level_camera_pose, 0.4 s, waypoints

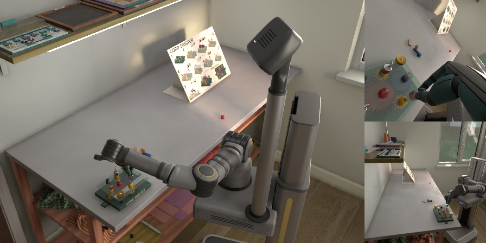R -192 997 1115, 1 100 1, 41 -1 91, 0, tips 13 33 104, 14 45 105, 6 37 57. Base. Camera 1110, 0 57 82, 100 0 0
R452749529501600501541499591000t500500500i500500500m500500500 B500500500

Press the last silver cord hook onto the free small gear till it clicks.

R451750528500600500542500591000t501506498i501494498 B500501500
